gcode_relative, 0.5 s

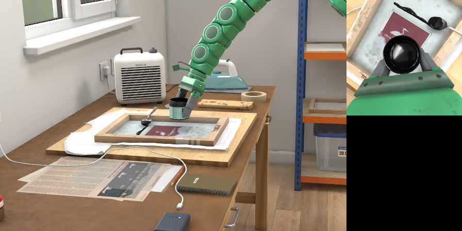R 798 99 89, 37 34 -87, 68 -74 0, 72. Camera 314 1990 587, 25 -93 -26, -97 -25 -3

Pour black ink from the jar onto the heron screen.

G91 G1 X-2.2 Y-2.6 Z2.6 A-4.4 B0.9 C0.6 S62.2
